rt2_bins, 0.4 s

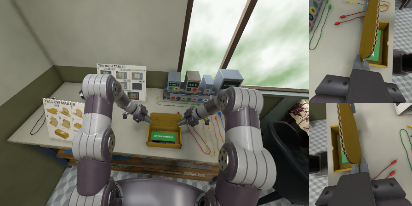R 494 -108 133, 9 59 -81, 99 0 11, 7. L 491 84 135, 10 -59 -80, -99 0 -12, 5. Base. Camera 22 8 789, 69 7 -72, 10 -100 0

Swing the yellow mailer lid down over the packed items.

0 120 128 126 129 95 128 255 121 128 126 128 95 128 255 128 128 128
